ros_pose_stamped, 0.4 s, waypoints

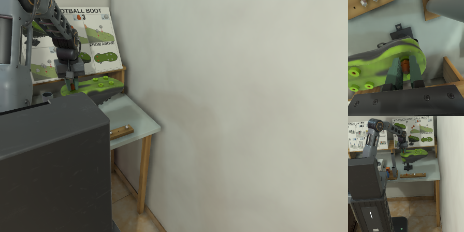R 401 -266 214, 0 -1 -100, 16 99 -1, 16. Base. Camera -442 12 689, 57 -60 -57, -65 -75 14
pose: {position: {x: 0.4013, y: -0.2661, z: 0.2145}, orientation: {x: 0.079, y: 0.997, z: -0.003, w: 0.002}}
gripper: {position: 0.0160}
base: {forward: 0.0000, left: 0.0000, turn_left: 0.000}

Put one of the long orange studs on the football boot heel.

pose: {position: {x: 0.4023, y: -0.2664, z: 0.2125}, orientation: {x: 0.199, y: 0.980, z: -0.003, w: 0.000}}
gripper: {position: 0.0310}
